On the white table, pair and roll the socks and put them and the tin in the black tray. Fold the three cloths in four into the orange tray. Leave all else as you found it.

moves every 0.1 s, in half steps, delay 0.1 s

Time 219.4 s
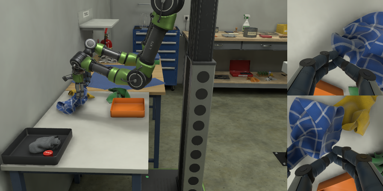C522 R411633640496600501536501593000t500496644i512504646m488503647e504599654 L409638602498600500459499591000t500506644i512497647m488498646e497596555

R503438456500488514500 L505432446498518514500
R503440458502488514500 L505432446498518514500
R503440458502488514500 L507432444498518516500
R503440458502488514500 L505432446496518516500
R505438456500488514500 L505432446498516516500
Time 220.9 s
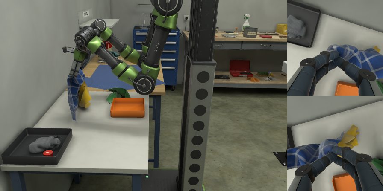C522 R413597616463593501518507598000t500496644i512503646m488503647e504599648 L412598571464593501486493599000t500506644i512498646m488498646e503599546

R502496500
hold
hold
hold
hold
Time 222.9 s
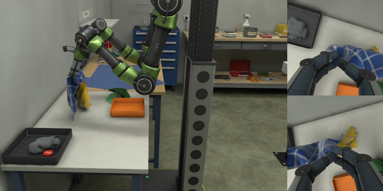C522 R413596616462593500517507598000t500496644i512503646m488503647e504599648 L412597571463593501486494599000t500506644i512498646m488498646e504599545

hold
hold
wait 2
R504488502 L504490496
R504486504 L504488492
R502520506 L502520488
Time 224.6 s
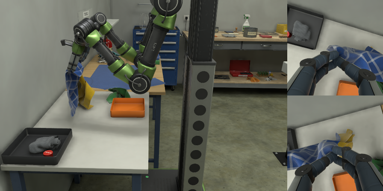C522 R413594617463593500517507598000t500496644i512503646m488503647e504599648 L411594567463593501486493599000t500506644i512498646m488498646e504599544

R508418502 L508418500
R502372500 L502372500
hold
R500496500 L500498498
R504534500 L504534500
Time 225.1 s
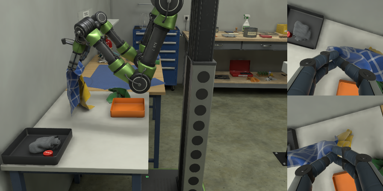C522 R413586617462593500517507598000t500496644i512503646m488503647e497596647 L412587567462593501486493599000t500506644i512498646m488498646e497597545

R508536502 L508538500
R506520502
hold
R498502500
hold
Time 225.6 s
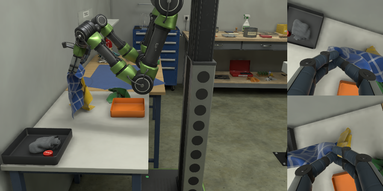C522 R414591617462593500517507598000t500496644i512503646m488502646e501598648 L413592567462593501486493599000t500506644i512498646m488498646e501598545

hold
hold
hold
hold
hold
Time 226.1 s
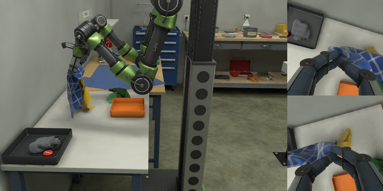C522 R413591617462593500517507598000t500496644i512503646m488502646e501598648 L412592567463593501486494599000t500506644i512498646m488498646e501598545

hold
hold
hold
hold
hold
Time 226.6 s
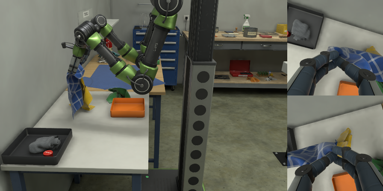C522 R413591617462593500517507598000t500496644i512503646m488502646e501598648 L412592567463593501486494599000t500506644i512498646m488498646e501598545

hold
hold
hold
hold
hold
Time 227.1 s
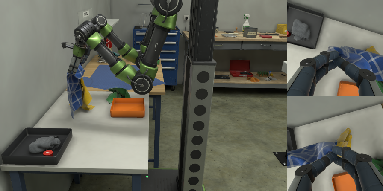C522 R413591617462593500517507598000t500496644i512503646m488502646e501598648 L412592567463593501486494599000t500506644i512498646m488498646e501598545

R506500498 L504500500
R508502496 L508500496
R518506490 L518504488
R530512483 L528508479
R542516475 L539514471
R549520469 L547518465
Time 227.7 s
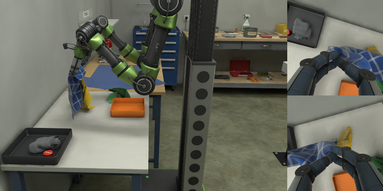C522 R416593615463593500517506598000t500496644i512503646m488502646e503598648 L415593565462593501486494599000t500506644i512498646m488498646e503599544

R553522467 L553520461
R553524467 L553522461
R549530469 L549524463
R543536471500502498500 L545530467500500498500
R536544477 L537540471500498496500
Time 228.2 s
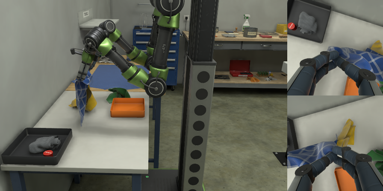C522 R427598608462593501517506598000t500496644i512503646m488502646e514601648 L425598557462593501486493599000t500506644i512498646m488498646e515601542

R528552481500500496500 L530548477
R518558488 L520556482500500494500
R510560490498500494500 L512558488500500494500
R496558492498500494500 L500560490498500492500
R484558494498500492500 L488558494498500494500
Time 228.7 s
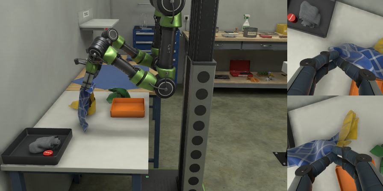C522 R431611605466594501518506598000t500496644i512503646m488502646e523602651 L430610552466594501485494599000t500506644i512498646m488498646e526602543

R472556499500500492500 L476558496500500492500
R466554499500500490500 L468556499500500492500
R462552501500500492500 L464554499500500490500
R462552499500500492500 L462552499500500492500
R462554501500500492500 L462554499500500492500
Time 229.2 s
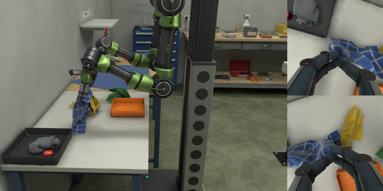C522 R425622604472596500519505598000t500496644i512503646m488502646e519601650 L424621552472596501485495599000t500506644i512498646m488498646e523602542

R462552499500500492500 L462552499500500492500
R462552501500500492500 L462554501500500492500
R460552501500500492500 L460552501500500492500
R460552501500500492500 L458552501500500492500
R458550499498500492500 L458550501500500492500
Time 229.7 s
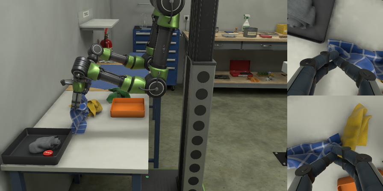C522 R416634604478598501519504598000t500496644i512503646m488502646e512600648 L416633551478598500484496599000t500506644i512498646m488498646e515601542

R458548501 L456548501500500494500
R456546501500500496500 L456548501500500496500
R456546501500500496500 L456548499500500496500
R456548501500500494500 L456548499500500496500
R454548501 L456548501500500494500
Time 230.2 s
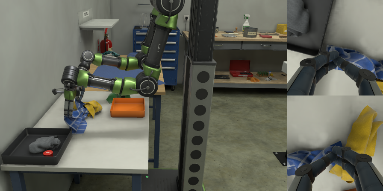C522 R405645604483599500519503598000t500496644i512503646m488502646e501598645 L405645551484599501484497599000t500506644i512498646m488498646e503599541

R454546501500500494500 L454546501
R454544501 L452546501500500494500
R452542501500500494500 L452544501
R452542501500500494500 L452542501498500494500
R452540501 L452542501498500494500
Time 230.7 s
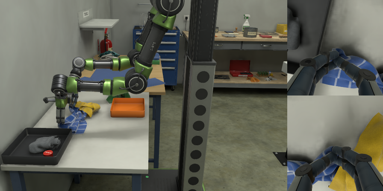C522 R395655604488599500519502598000t500496644i512503646m488502646e489593643 L394656551488599500484498599000t500506644i512498646m488498646e490594540

R456536503500500496500 L456536501
R462532503500500496500 L462530501500500496500
R474520502 L476520502
R486512500 L486512502
hold
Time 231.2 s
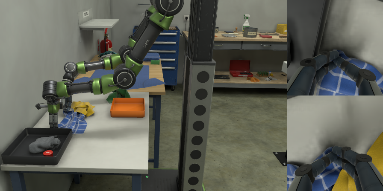C522 R387662604491600500519501598000t500496644i512503646m488502646e479587641 L387662551492600500484499599000t500506644i512498646m488498646e480589540

hold
hold
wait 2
Rt500514492i500488493m500488493
Rt500499498i500503498m500503498 L502498500
Rt500481501i500514500m500517500
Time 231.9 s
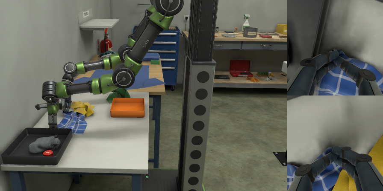C522 R387662604491600500519501598000t500496644i512504646m488503646e478586641 L387662551491600500484499599000t500506644i512498646m488498646e479589540

Rt500475502i500520501m500524501
Rt500476502i500524501m500524501
Rt500487501i500516501m500515501
Rt500496500i500508500m500507500
hold
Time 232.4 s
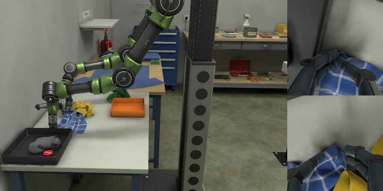C522 R387662604491600500519501598041t500470645i512528647m488528647e478586641 L387662551491600500484499599000t500506644i512498646m488498646e479589540

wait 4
R502496502
R502492502
R502484502
R502474500
R504466502
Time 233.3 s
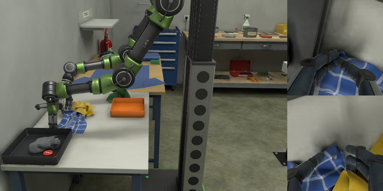C522 R387661604491600500519501598042t500470645i512529647m488529647e478586641 L387662551491600500484499599000t500506644i512498646m488498646e479589540

R506462504500500498500
R512462510500500496500
R522462520500500492500
R533466527500500490500
R539468533500500488500
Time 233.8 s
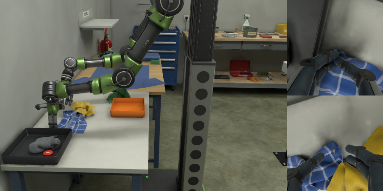C522 R389653606493600500519501598042t500470645i512529647m488529647e481589643 L387662551491600500484499599000t500506644i512498646m488498646e479589540

R543474535500502488500
R547482535500504492500
R551494531500508494500
R553504529500512496500
R546508525500512498500
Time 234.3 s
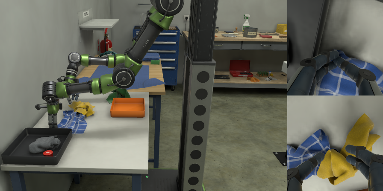C522 R397649612499600500521500598042t500470645i512529647m488529647e487592646 L387662551491600500484499599000t500506644i512498646m488498646e479589540

R534508519500510500500
R522506512
hold
hold
hold
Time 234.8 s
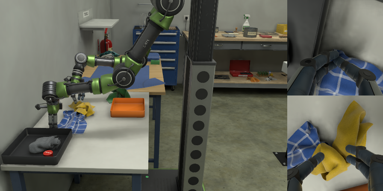C522 R404651616500600500527500596042t500470645i512529647m488529647e495596648 L387662551491600500484499599000t500506644i512498646m488498646e479589540

R504502496
R510508490
R516516482
R520522478
R518528482
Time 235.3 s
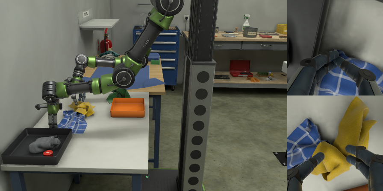C522 R406653614500600500527500596042t500470645i512529647m488529647e495596647 L387662551491600500484499599000t500506644i512498646m488498646e479589540

R512530490
R508530496
R504528500
R502524500
R502518500
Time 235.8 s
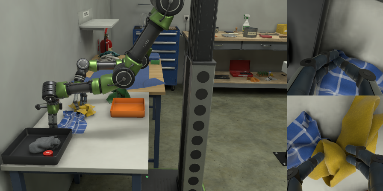C522 R407659612500600500527500596042t500470645i512529647m488529647e497596647 L387662551491600500484499599000t500506644i512498646m488498646e479589540

hold
hold
hold
R502500502t500504500i500496500m500496500
Rt500505500i500495500m500495500
Ri500495500
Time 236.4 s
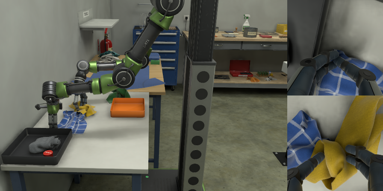C522 R407661612500600500527500596037t500473645i512526647m488527647e497596647 L387662551491600500484499599000t500506644i512498646m488498646e479589540

Rt500505500i500495500m500495500
Rt500505500i500495500m500495500
Rt500505500i500495500m500495500
Rt500505500i500495500m500495500
Rt500505500i500495500m500495500
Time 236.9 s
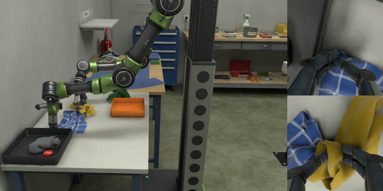C522 R407661612500600500527500596025t500479645i512520647m488521647e497596647 L387662551491600500484499599000t500506644i512498646m488498646e479589540

Rt500505500i500495500m500495500
Rt500505500i500495500m500495500
Rt500505500i500495500m500495500
Rt500505500i500495500m500495500
Rt500505500i500495500m500495500
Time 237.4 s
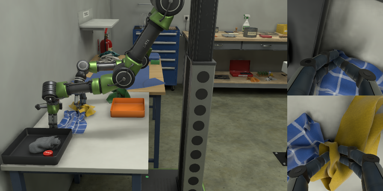C522 R407661612500600500527500596011t500486645i512513647m488514647e497596647 L387662551491600500484499599000t500506644i512498646m488498646e479589540

Rt500505500i500495500m500495500
Rt500505500i500495500m500494500
Rt500505500i500494500m500494500
Rt500505500i500494500m500494500
Rt500507499i500493499m500493499
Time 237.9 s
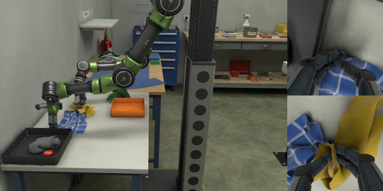C522 R407661612500600500527500596001t500491646i512508648m488509648e497596647 L387662551491600500484499599000t500506644i512498646m488498646e479589540

Rt500502499i500492499m500492499
Rt500510496i500491497m500492497
Rt500520489i500483491m500484492
Rt500530482i500477486m500478487
Rt500532480i500474485m500476486
Ri500474486
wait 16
R502498502
R502496504
R502490510
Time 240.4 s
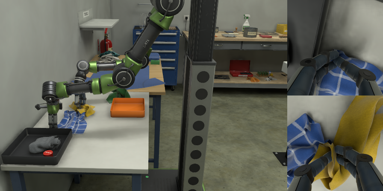C522 R407661612500600500527500596000t500491646i512507648m488507648e497596647 L387662551491600500484499599000t500506644i512498646m488498646e479589540

R502486516
R502482522500500498500
R502482526t500530482
R503484530
R503488532
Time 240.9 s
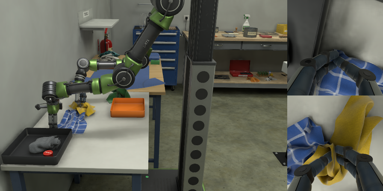C522 R407658616501600500527500596000t500491646i512507648m488507648e497596648 L387662551491600500484499599000t500506644i512499646m488498646e479589540

R503492532
R501494532
R501498534
R503498534
R503500534
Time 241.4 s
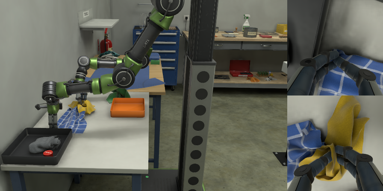C522 R407657624501600500527500596000t500491646i512507648m488507648e498597650 L387662551491600500484499599000t500506644i512499646m488498646e479589540

R503498534
R501498534
R501498534
R503500534
R503500534
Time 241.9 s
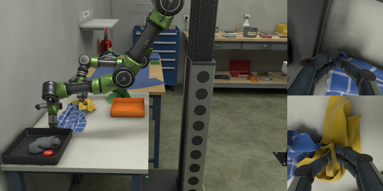C522 R407657630501600500527500596000t500491646i512507648m488507648e498597652 L387662551491600500484499599000t500506644i512499646m488498646e479589540

R503498534
R501498534
R501498534
R501498534
R503498534
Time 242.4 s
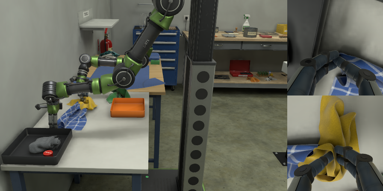C522 R407657637501600500527500596000t500491646i512507648m488507648e498597653 L387662551491600500484499599000t500506644i512499646m488498646e479589540

R503500530
R502500524
R502500516
R502498510
hold
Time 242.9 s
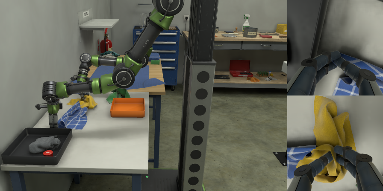C522 R407657642501600499527500596000t500491646i512506648m488507648e498597655 L387662552492600500484498599000t500506644i512501645m488498646e479589540

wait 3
R502500508 Lt500477486i500516490m500519489
R504500514 Lt500476485i500517490
R504498518 Lm500520489
R506498518
R506498520
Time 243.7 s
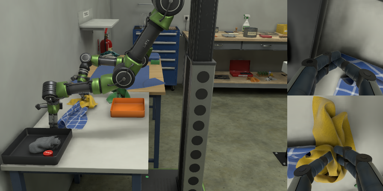C522 R407657643501600499527500596000t500491646i512506648m488507648e498597655 L387662552492600501485498599000t500506644i512503645m488499646e479589540

R506500520 Lt500475485
R506500520
R506500520
R506498522t500532481
R506498522i500477487
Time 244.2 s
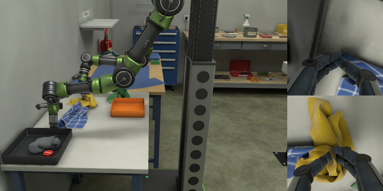C522 R408657646501600499526501596000t500490647i512504648m488507648e499597656 L387662552492600501485498599000t500507645i512503645m488500646e479589540

hold
hold
hold
Ri500480488m500480489
hold
